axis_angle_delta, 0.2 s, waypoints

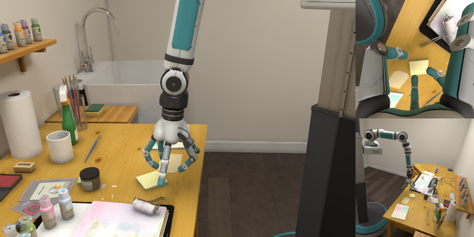R 494 -267 91, 11 -4 -99, 40 -91 8, 57, tips 0 -36 138, 113 -37 129, 22 29 138, -22 29 138, -113 -37 129. Camera 972 382 572, -57 -72 -38, -77 63 -3

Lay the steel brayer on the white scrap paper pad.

position: 0.6 0.1 -1.3; rotation: 0.40 -0.54 0.74 0.7; gripper: 5.8; thumb: 0.0 0.0 0.0; index: 0.0 0.0 0.0; middle: 0.0 0.0 0.0; ring: 0.0 0.0 0.0; little: 0.0 0.0 0.0
